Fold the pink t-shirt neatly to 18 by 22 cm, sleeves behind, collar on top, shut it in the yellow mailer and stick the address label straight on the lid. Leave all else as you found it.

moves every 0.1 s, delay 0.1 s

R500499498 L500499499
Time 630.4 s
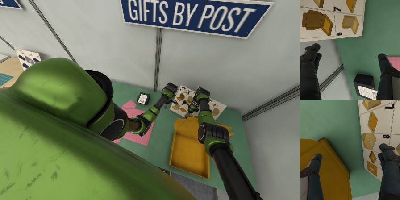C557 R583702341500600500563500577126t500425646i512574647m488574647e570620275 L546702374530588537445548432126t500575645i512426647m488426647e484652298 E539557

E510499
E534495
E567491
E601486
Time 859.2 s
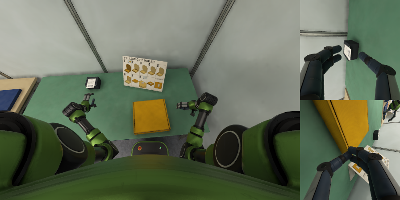C562 R557686329420557519444418513000t500496644i512504646m488505646e555656244 L376686352500539592501592461038t500528645i512473647m488473647e439656247 E500562

L472520521502498501500i500501500m500501500
L473519523502497501500t500499500
L474519523
L475517524502497500500t500499500i500501500
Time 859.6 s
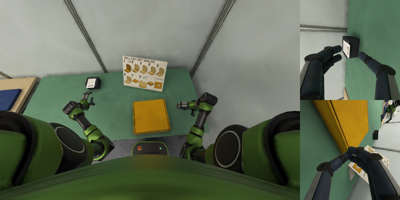C562 R557686329420557519444418513000t500496644i512504646m488505646e555656244 L368692359497537593501593463037t500528645i512474647m488474647e433655253 E500562

L476517525502497500500m500501500
L478516525502497500500t500499500
L479516525t500500501i500501500
L480515526502498501500t500497499i500504499m500503499
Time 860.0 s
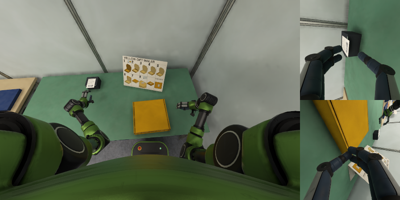C562 R557686329420557519444418513000t500496644i512504646m488505646e555656244 L361697367495535593502594465035t500527645i512474647m488474647e425653260 E500562

L481515527502498501500t500498500i500502500m500502500
L483514528502498500500t500496499i500503499m500503499
L485512528502498500500t500499500i500501500m500501500
L488510526502498500500
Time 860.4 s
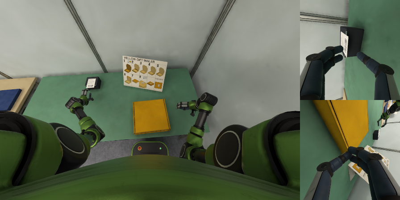C562 R557686329420557519444418513000t500496644i512504646m488505646e555656244 L354702376493533594503594467030t500524645i512477646m488477646e418649268 E500562

L490508523i500499500
L493506517
L496503512501499500500
L498501506
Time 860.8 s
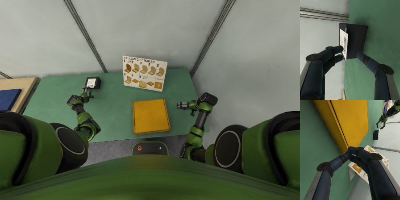C562 R557686329420557519444418513000t500496644i512504646m488505646e555656244 L351705383492531595503595469030t500524645i512477646m488477646e412644275 E500562

hold
hold
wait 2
L501499501t500499500i500501500m500501500
L501499504t500495499i500504499m500504499
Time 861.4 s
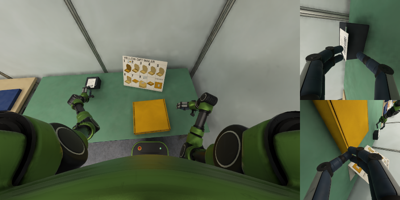C562 R557686329420557519444418513000t500496644i512504646m488505646e555656244 L351706384491531595503595469030t500524645i512476646m488477646e411643277 E500562

L500499507t500499500i500501500m500501500
L500499510t500495499i500504499m500504499
L500499511t500500501i500500501m500500501
L500498512t500496499i500503499m500503499
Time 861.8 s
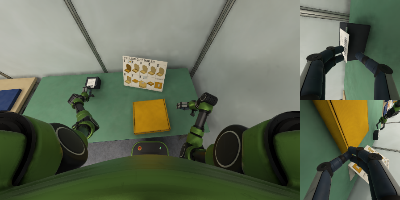C562 R557686329420557519444418513000t500496644i512504646m488505646e555656244 L351706386491531595503595469025t500521645i512479646m488479646e410642279 E500562

L500498512t500500501i500500501m500500501
L500499512t500501500i500499500
L500498511t500502501i500500501
L500499508
